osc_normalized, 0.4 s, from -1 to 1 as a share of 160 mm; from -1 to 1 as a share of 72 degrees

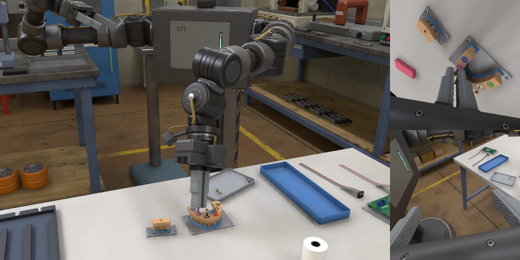R 378 -227 339, -8 90 -42, 99 13 10, 110. L 805 191 53, 51 9 -86, -77 48 -41, 6. Camera 1465 377 480, -89 -26 -37, -28 96 0

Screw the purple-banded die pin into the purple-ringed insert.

[0.000, -0.001, 0.000, 0.000, 0.000, 0.000, -1.00, 0.002, -0.001, 0.002, 0.315, 0.058, -0.535, 0.89]
